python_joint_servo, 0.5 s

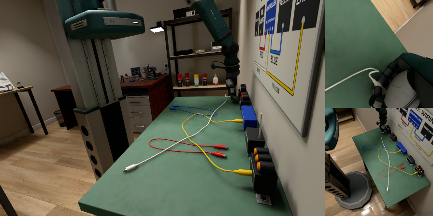R joints -38 87 62 23 -72, 520 319 25, 29 -50 -82, -20 80 -56, 0, tips 18 38 105, 19 58 108, 7 46 62. Torso joints 936. Base. Camera 716 -505 298, -58 75 -33, 81 57 -12
arm.servo_j([-0.656, 1.523, 1.088, 0.396, -1.255])
arm.gripper.move(0.000)
arm.move_thumb(0.018, 0.038, 0.105)
arm.move_index(0.019, 0.058, 0.108)
arm.move_middle(0.007, 0.046, 0.062)
torso.move(0.936)
base.move(0.000, 0.000, 0.000)

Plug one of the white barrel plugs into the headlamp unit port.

arm.servo_j([-0.660, 1.515, 1.111, 0.382, -1.255])
arm.gripper.move(0.001)
arm.move_thumb(0.019, 0.045, 0.101)
arm.move_index(0.020, 0.050, 0.103)
arm.move_middle(0.007, 0.046, 0.061)
